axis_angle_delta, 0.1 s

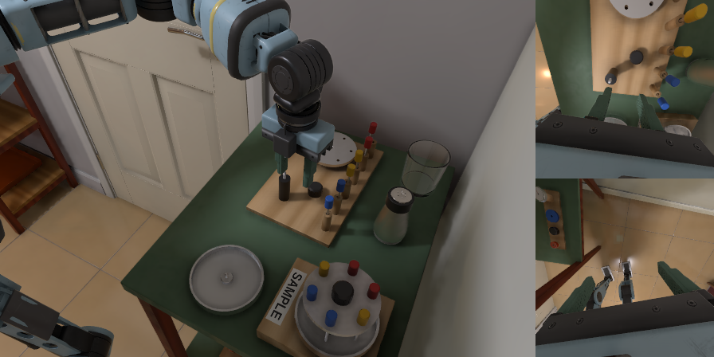R 360 -166 765, 0 0 -100, 0 -100 0, 110. L 556 282 960, 0 0 -100, 85 -52 0, 45. Base. Camera 564 -221 1474, -8 68 -73, 99 10 -1

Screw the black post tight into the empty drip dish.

right position: 0.0 0.0 0.0
left position: -1.4 2.0 0.3; rotation: -0.95 0.32 0.00 0.7
base: 0.0 0.0 0.0
